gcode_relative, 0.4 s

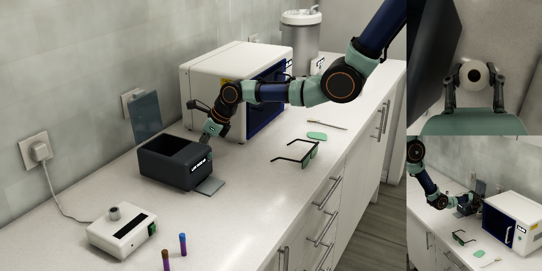R 561 90 34, 50 19 -85, 35 -94 -1, 51. Base. Camera -112 968 649, 53 -71 -46, -82 -57 -5

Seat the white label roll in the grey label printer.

G91 G1 X0.3 Y0.9 Z40.8 A-0.4 B0.2 C1.5 S50.0
